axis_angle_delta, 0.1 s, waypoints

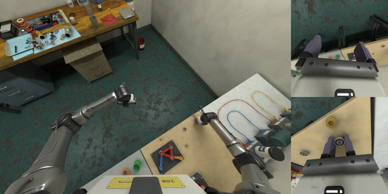R 336 -483 23, 0 0 -100, 24 -97 0, 28. L 432 121 266, 0 0 -100, 0 -100 0, 94. Base. Camera 216 -1 927, 37 0 -93, -1 -100 0

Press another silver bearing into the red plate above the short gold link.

right position: -4.0 3.2 0.7; rotation: 0.61 0.72 -0.33 0.3; gripper: 2.1
left position: -0.1 0.0 0.0
base: 0.0 0.0 0.0
